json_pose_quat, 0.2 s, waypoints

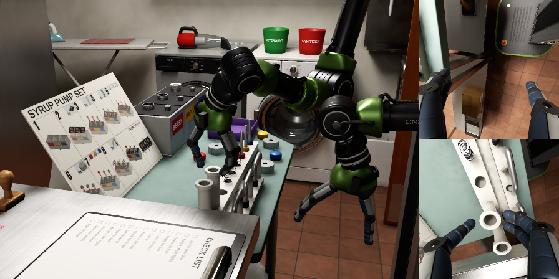R 404 155 931, 0 0 -100, -95 31 0, 48, tips 0 -33 145, 12 33 147, -12 33 147. L 130 219 846, 25 0 -97, -97 3 -25, 126, tips 0 75 145, 12 -74 147, -12 -74 147. Base. Camera 181 1076 1340, 23 -91 -34, -97 -24 -1
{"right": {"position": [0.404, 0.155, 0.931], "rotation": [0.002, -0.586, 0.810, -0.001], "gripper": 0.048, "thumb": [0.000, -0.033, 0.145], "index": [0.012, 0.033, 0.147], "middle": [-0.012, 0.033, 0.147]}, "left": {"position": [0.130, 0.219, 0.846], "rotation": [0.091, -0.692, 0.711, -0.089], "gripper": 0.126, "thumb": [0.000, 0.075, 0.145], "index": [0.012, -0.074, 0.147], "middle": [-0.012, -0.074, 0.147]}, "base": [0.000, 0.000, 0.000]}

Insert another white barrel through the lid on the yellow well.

{"right": {"position": [0.404, 0.154, 0.920], "rotation": [-0.001, -0.589, 0.808, 0.000], "gripper": 0.031, "thumb": [0.000, -0.023, 0.146], "index": [0.012, 0.023, 0.146], "middle": [-0.012, 0.022, 0.146]}, "base": [0.000, 0.001, 0.000]}
